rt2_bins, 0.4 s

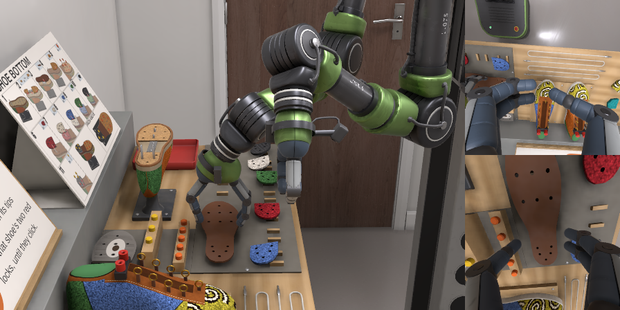R 454 187 62, 0 -1 -100, -100 4 0, 68, tips 0 -43 145, 12 42 147, -12 42 147. L 333 430 235, 1 -2 -100, 3 100 -2, 17, tips 0 17 129, 12 -17 130, -12 -17 131. Base. Camera 424 1307 710, 0 -91 -41, -100 0 -1

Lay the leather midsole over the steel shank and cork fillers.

0 128 128 119 127 127 129 117 128 128 128 128 128 128 128 128 128 111 157 131 128 127 136 220 128 128 128 128 128 128 128 128 128 128 128 128
